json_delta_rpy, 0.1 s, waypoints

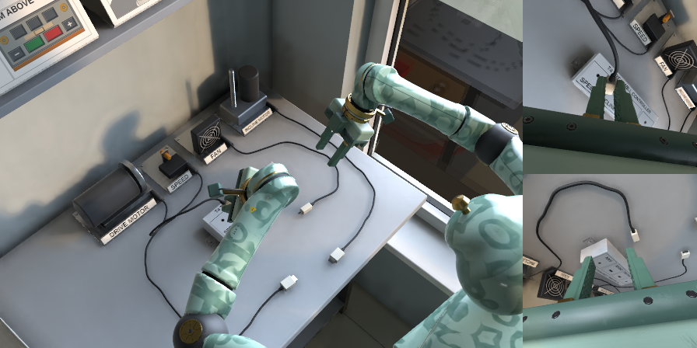R 608 -126 114, 10 46 -88, -98 18 -2, 44. L 621 138 127, 57 14 -81, 61 -73 30, 13. Base. Camera 25 479 1162, 48 -34 -81, -60 -80 -1

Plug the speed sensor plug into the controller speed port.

{"right": {"position": {"x": 0.7, "y": 0.4, "z": -0.2}, "rotation": {"roll": 0.3, "pitch": -0.3, "yaw": -0.3}}, "left": {"position": {"x": 14.0, "y": 2.0, "z": -30.0}, "rotation": {"roll": 24.3, "pitch": -11.8, "yaw": -22.0}, "grip": 0.00}, "base": {"forward": -0.1, "left": 0.2, "turn_left": 0.0}}
